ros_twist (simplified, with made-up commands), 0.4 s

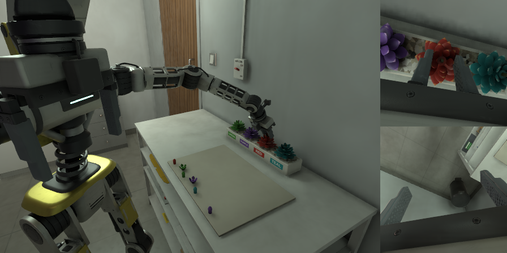R 348 -203 450, 0 0 -100, 0 100 0, 110. L 571 583 124, 35 42 -84, 76 -64 0, 33. Base. Camera 583 -373 583, -37 83 -41, 92 38 -5

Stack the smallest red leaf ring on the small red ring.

right_twist: {linear: {x: 0.000, y: 0.000, z: 0.000}, angular: {x: 0.00, y: 0.00, z: 0.00}}
right_gripper: {position: 0.110}
left_twist: {linear: {x: 0.000, y: 0.000, z: -0.006}, angular: {x: 0.00, y: 0.00, z: 0.00}}
left_gripper: {position: 0.028}
cmd_vel: {linear: {x: 0.000, y: 0.000}, angular: {z: 0.000}}
